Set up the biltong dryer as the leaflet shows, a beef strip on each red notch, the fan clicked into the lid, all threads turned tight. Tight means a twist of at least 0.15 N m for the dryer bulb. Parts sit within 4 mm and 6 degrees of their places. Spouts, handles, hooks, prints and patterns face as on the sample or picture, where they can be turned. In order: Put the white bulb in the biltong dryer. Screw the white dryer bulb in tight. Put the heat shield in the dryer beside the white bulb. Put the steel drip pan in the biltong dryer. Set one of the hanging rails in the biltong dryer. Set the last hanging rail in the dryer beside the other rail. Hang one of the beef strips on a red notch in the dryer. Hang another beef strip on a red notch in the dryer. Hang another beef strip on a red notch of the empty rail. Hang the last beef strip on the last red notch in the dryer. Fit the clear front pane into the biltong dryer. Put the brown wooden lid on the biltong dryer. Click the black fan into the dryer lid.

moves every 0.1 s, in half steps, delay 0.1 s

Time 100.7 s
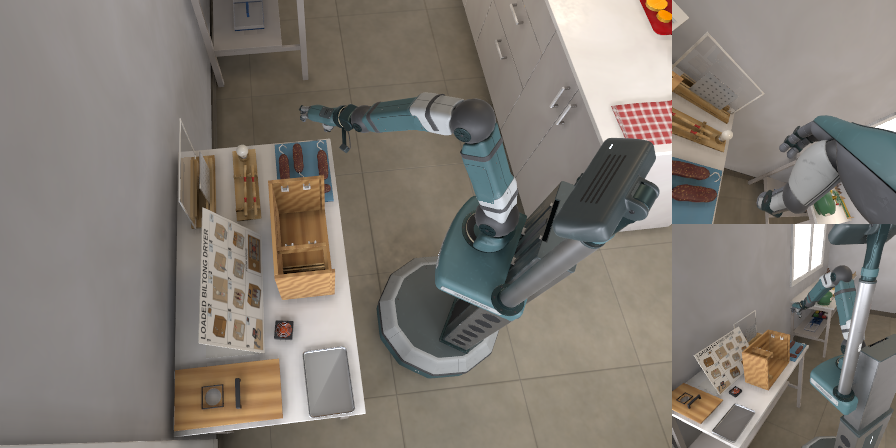C566 R488823484484592535412471537062t515509624i521585626m504585625e580727414

B544497436
B538498446
B529498459
R502498497 B519499473
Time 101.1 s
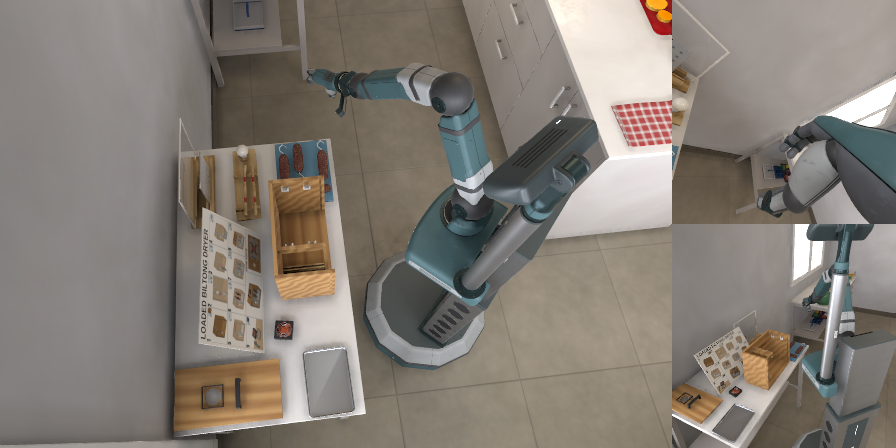C566 R494823519491592537421471554062t515509624i521585626m504585625e569727435

B508499489
R502498494
R501498496
hold
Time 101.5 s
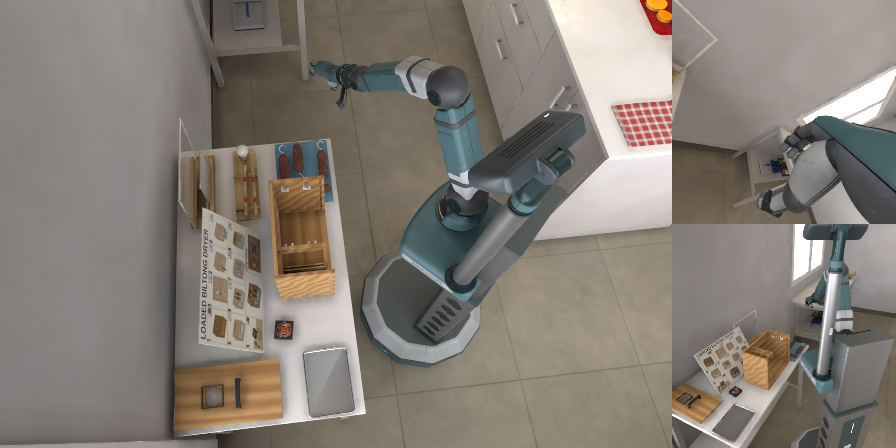C566 R494823521492592537422471555062t515509624i521585626m504585625e568727437

hold
hold
hold
R487510494503496499500
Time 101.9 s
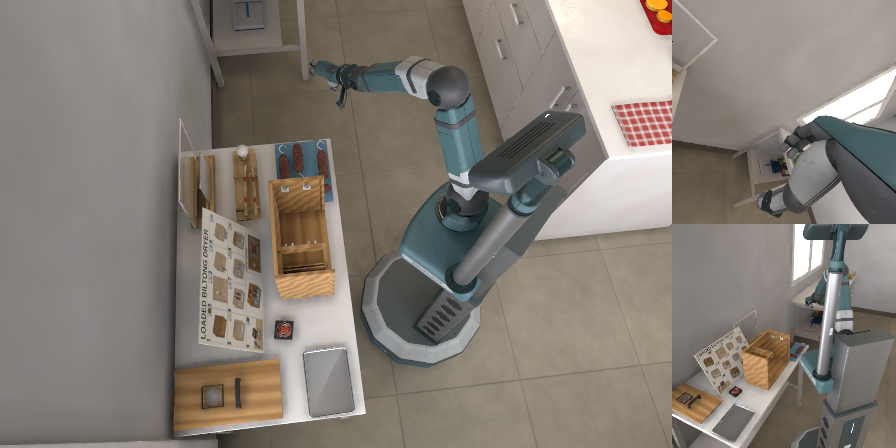C566 R494823522492592537422471555062t515509624i521585626m504585625e569727437

R472524488504492501500
R456540480507488500500
R439554472509484501500
R426564468513482502500
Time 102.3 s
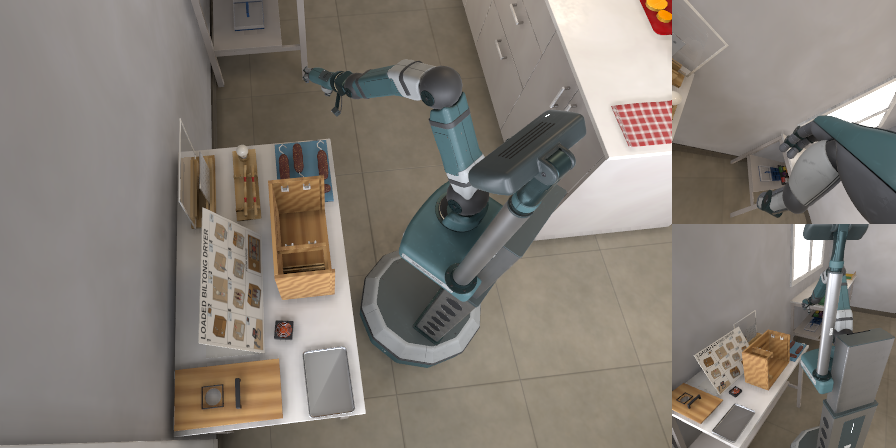C566 R487829519489591541418469548062t515509624i521585626m504585625e565729439

R419568463515480503500
R415572461515480503500
R415572461515480503500
R415572461515480503500
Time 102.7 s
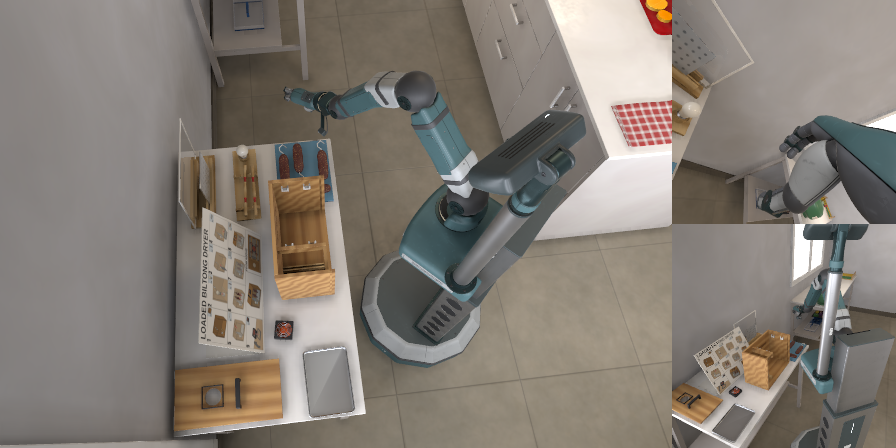C566 R468845511480585548412463530062t515509624i521585626m504585625e548742444

R415572461514482504500
R418570460514482504500
R417570459514482504500
R415572461514482504500
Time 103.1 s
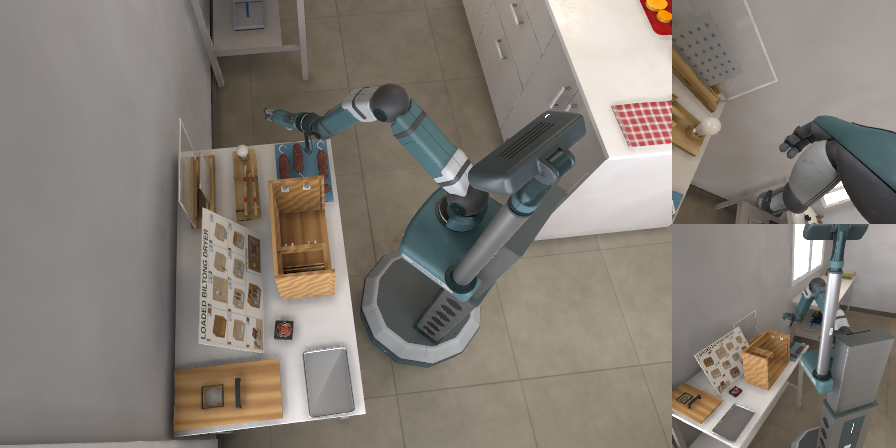C566 R450861503472579554410458514062t515509624i521585626m504585625e535757446

R415572461514484504500
R417572462516484505500
R419570463516484505500
R427560466513486506500
